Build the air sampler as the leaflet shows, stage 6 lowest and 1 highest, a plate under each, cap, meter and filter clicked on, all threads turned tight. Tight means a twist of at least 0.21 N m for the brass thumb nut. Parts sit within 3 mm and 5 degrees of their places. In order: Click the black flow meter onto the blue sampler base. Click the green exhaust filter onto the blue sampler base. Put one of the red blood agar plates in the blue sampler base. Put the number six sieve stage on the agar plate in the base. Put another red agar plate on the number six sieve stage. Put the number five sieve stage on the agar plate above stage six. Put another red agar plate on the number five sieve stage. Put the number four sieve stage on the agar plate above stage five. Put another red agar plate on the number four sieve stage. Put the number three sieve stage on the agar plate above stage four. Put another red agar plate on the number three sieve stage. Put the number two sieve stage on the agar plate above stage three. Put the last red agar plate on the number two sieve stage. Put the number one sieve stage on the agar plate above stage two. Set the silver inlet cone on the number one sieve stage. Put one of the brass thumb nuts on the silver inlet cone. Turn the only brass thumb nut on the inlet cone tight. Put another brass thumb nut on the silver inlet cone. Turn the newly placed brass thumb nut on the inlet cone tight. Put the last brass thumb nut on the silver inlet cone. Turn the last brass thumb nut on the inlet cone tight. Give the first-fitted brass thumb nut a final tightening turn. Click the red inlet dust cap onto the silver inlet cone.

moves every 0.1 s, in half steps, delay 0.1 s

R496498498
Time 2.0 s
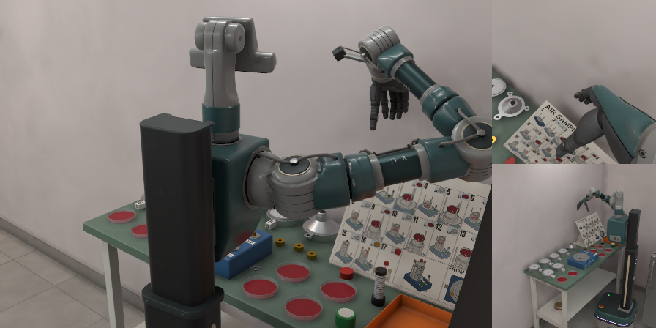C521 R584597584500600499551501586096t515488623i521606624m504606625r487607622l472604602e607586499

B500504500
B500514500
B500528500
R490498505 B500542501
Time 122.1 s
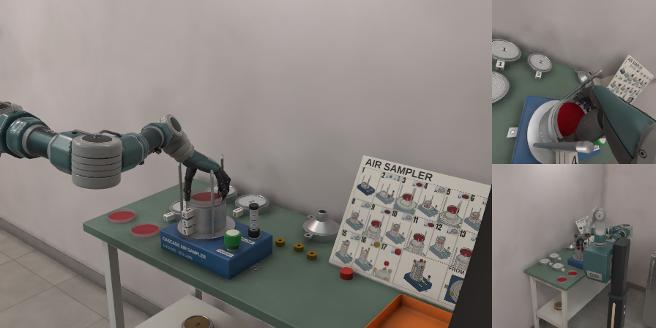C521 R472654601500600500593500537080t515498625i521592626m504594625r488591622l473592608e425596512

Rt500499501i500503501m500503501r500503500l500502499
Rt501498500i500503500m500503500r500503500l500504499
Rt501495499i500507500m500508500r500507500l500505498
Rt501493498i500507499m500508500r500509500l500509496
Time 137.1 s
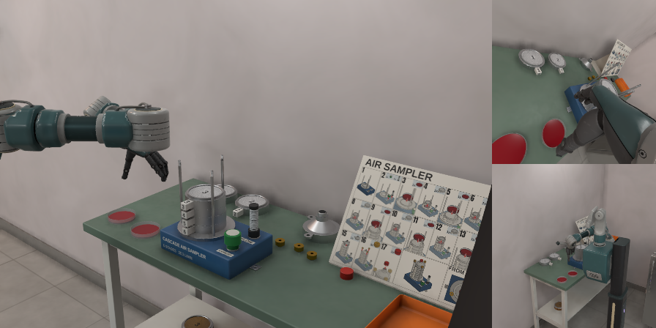C521 R424653630501600500600499499096t515489623i521605625m504605625r487606622l472604603e443594560

R435576543e492534591
R431570547e485514603
R431562547e478500608
R439546542e475490596
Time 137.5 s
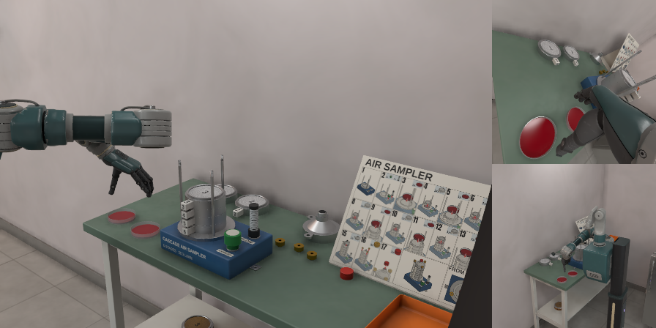C521 R411669640501600500600499499096t515489623i521605625m504605625r487606622l472604603e441600581

R452530531e475488574
R471514518e485490541
Re495496512
hold
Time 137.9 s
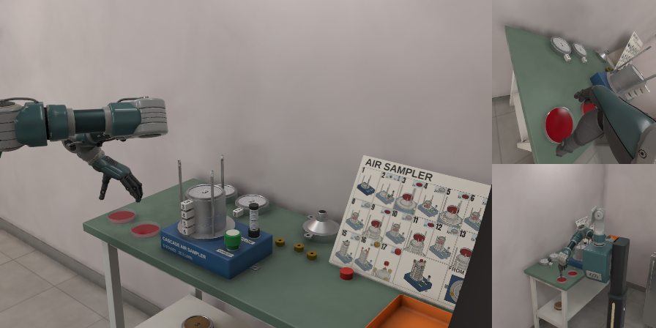C521 R403675646501600500600499499096t515489623i521605625m504605625r487606622l472604603e436598598

hold
R496520502
R494542504502500502500
R494554504
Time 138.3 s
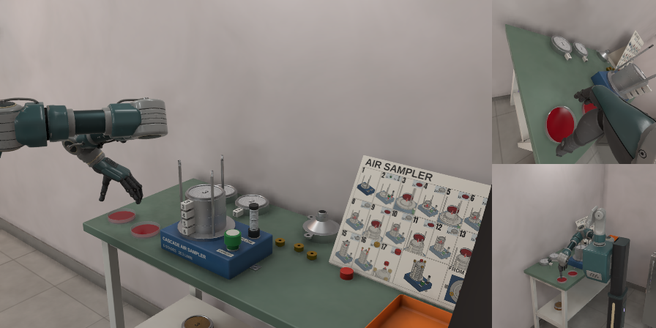C521 R403678646500600500600500499096t515489623i521605625m504605625r487606622l472604603e436599598

R496552502
R496542500
R496530498t500502501i500497501m500498500r500497500l500498501
R498516500500502500500t500508501i500492501m500492500r500492500l501494503
